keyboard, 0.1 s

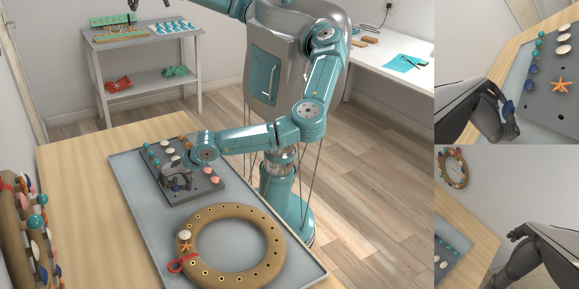R -225 285 1232, 0 100 0, -89 0 -45, 96, tips 15 -12 123, 21 106 124, 4 106 125. L -131 743 815, -2 100 0, 99 2 -16, 15, tips 17 -26 107, 18 -67 108, 7 -45 65. Base. Camera 820, 0 57 82, 100 0 0

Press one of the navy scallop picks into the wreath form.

L> d7 s17 q2 x15
